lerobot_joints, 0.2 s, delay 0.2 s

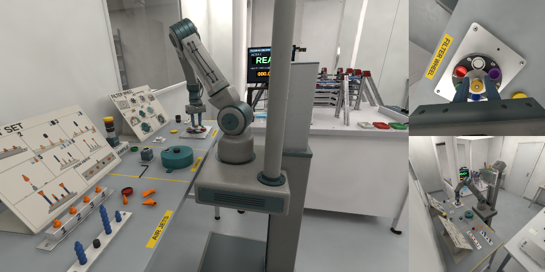R joints 13 33 -48 118 35 44 -33, 331 -339 57, 0 -1 -100, 76 65 0, 30. Torso joints 513. Base. Camera -36 757 420, 26 -90 -35, -96 -27 -5
{"j1.pos": 12.6, "j2.pos": 32.5, "j3.pos": -48.0, "j4.pos": 118.4, "j5.pos": 35.1, "j6.pos": 43.6, "j7.pos": -32.8, "grip.pos": 28, "t1.pos": 512.7, "forward.pos": 0.0, "left.pos": 0.0, "turn_left.pos": 0.0}

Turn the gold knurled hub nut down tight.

{"j1.pos": 15.1, "j2.pos": 35.4, "j3.pos": -46.7, "j4.pos": 113.0, "j5.pos": 35.4, "j6.pos": 46.4, "j7.pos": -32.3, "grip.pos": 28, "t1.pos": 512.7, "forward.pos": 0.2, "left.pos": 0.0, "turn_left.pos": 0.1}
